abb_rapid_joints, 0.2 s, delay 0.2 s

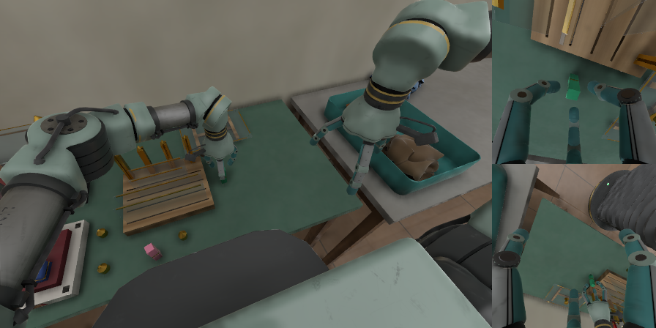R joints -21 112 28 138 -101 93 118, 299 -341 274, 0 0 -100, 0 100 0, 142, tips 0 -82 147, 71 41 147, -71 41 147. L joints 84 -6 -104 64 -116 90 93, 517 -96 81, 0 0 -100, 66 75 0, 50, tips 0 33 147, 28 -16 147, -29 -16 146. Torso joints 406. Base. Camera 94 -28 635, 58 -21 -79, -34 -94 0
T_ROB_R: MoveAbsJ [-21.5,111.9,27.7,138.3,-100.7,93.2,117.8], vmax, fine, tool0;
T_ROB_R: g_MoveTo 142.1;
T_ROB_R: Set_thumb [0.0,-81.9,146.7];
T_ROB_R: Set_index [70.7,40.8,146.7];
T_ROB_R: Set_middle [-70.8,40.8,146.7];
T_ROB_L: MoveAbsJ [84.2,-6.1,-103.8,64.0,-116.3,90.1,92.8], vmax, fine, tool0;
T_ROB_L: g_MoveTo 49.8;
T_ROB_L: Set_thumb [0.0,32.8,146.8];
T_ROB_L: Set_index [28.5,-16.3,146.6];
T_ROB_L: Set_middle [-28.7,-16.5,146.4];
Set_torso [406.0];
Set_base [0.0,0.0,0.0];

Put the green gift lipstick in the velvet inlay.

T_ROB_R: Set_thumb [0.0,-81.8,146.7];
T_ROB_R: Set_index [70.7,40.7,146.8];
T_ROB_R: Set_middle [-70.7,40.7,146.8];
T_ROB_L: MoveAbsJ [82.6,-6.2,-104.0,63.0,-116.8,88.8,93.0], vmax, fine, tool0;
T_ROB_L: g_MoveTo 50.0;
T_ROB_L: Set_thumb [0.0,32.9,146.8];
T_ROB_L: Set_index [28.6,-16.3,146.5];
T_ROB_L: Set_middle [-28.4,-16.1,146.4];
